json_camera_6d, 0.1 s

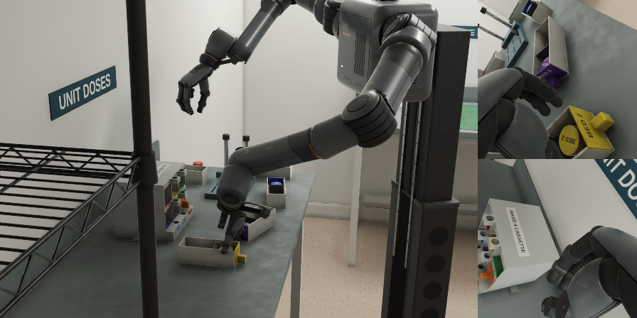R -134 -152 1926, -1 95 32, -85 16 -50, 16, tips 17 30 123, 25 63 124, 6 63 124, -13 41 66. L -25 210 1625, -26 90 35, -20 30 -93, 72, tips 17 -3 124, 28 -91 125, 6 -91 125, -13 -40 67. Base. Camera 771, 0 -95 -31
{"right": {"position": [-0.134, -0.152, 1.926], "rotation": [0.522, 0.276, -0.807, -0.853, 0.163, -0.496], "gripper": 0.016, "thumb": [0.017, 0.030, 0.123], "index": [0.025, 0.063, 0.124], "middle": [0.006, 0.063, 0.124], "ring": [-0.013, 0.041, 0.066]}, "left": {"position": [-0.025, 0.210, 1.625], "rotation": [0.943, 0.317, -0.102, -0.202, 0.303, -0.931], "gripper": 0.072, "thumb": [0.017, -0.003, 0.124], "index": [0.028, -0.091, 0.125], "middle": [0.006, -0.091, 0.125], "ring": [-0.013, -0.040, 0.067]}, "base": [0.000, 0.000, 0.000]}

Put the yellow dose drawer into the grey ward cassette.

{"right": {"position": [-0.134, -0.152, 1.926], "rotation": [0.522, 0.276, -0.807, -0.853, 0.163, -0.496], "gripper": 0.016, "thumb": [0.017, 0.031, 0.123], "index": [0.025, 0.063, 0.124], "middle": [0.006, 0.063, 0.124], "ring": [-0.013, 0.040, 0.066]}, "left": {"position": [-0.024, 0.227, 1.629], "rotation": [0.945, 0.312, -0.101, -0.202, 0.312, -0.928], "gripper": 0.072, "thumb": [0.017, -0.002, 0.124], "index": [0.028, -0.091, 0.125], "middle": [0.006, -0.091, 0.125], "ring": [-0.013, -0.040, 0.067]}, "base": [0.000, 0.000, 0.000]}
